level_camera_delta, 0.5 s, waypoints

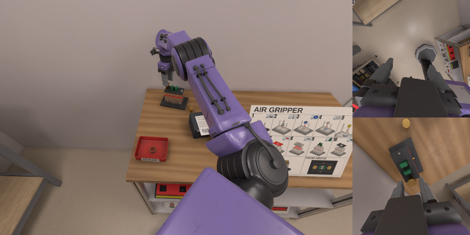R -45 517 698, 0 100 0, -48 0 -88, 42. L -544 161 -180, 0 100 0, 64 0 77, 94. Base. Head -50 49. Camera 670, 0 76 65, 100 0 0

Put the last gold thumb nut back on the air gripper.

R578508449501366500500 L500500499500500500500 B500500500 E501500
